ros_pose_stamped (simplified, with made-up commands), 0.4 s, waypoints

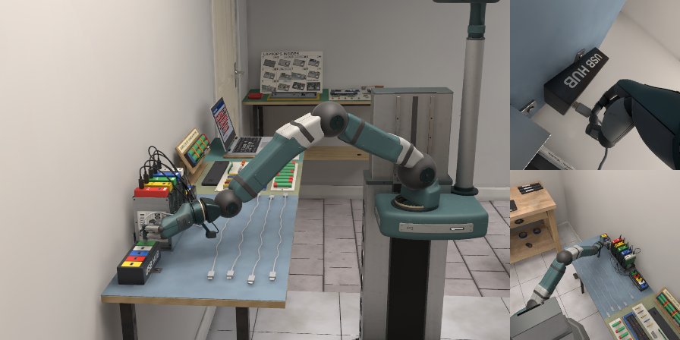R 368 -753 91, -22 -97 -14, 98 -22 -3, 0, tips 17 37 107, 19 51 108, 6 45 63. Base. Camera 1790 -327 681, -95 -8 -29, -8 100 -2
pose: {position: {x: 0.3682, y: -0.7535, z: 0.0914}, orientation: {x: 0.581, y: 0.481, z: -0.520, w: 0.401}}
gripper: {position: 0.0000}
thumb: {thumb_x: 0.0166, thumb_y: 0.0369, thumb_z: 0.1065}
index: {index_x: 0.0191, index_y: 0.0514, index_z: 0.1080}
middle: {middle_x: 0.0060, middle_y: 0.0450, middle_z: 0.0628}
base: {forward: 0.0000, left: 0.0000, turn_left: 0.000}

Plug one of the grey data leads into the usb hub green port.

pose: {position: {x: 0.3651, y: -0.7530, z: 0.0796}, orientation: {x: 0.587, y: 0.471, z: -0.515, w: 0.409}}
thumb: {thumb_x: 0.0195, thumb_y: 0.0520, thumb_z: 0.0981}
index: {index_x: 0.0224, index_y: 0.0380, index_z: 0.0986}
middle: {middle_x: 0.0060, middle_y: 0.0446, middle_z: 0.0635}
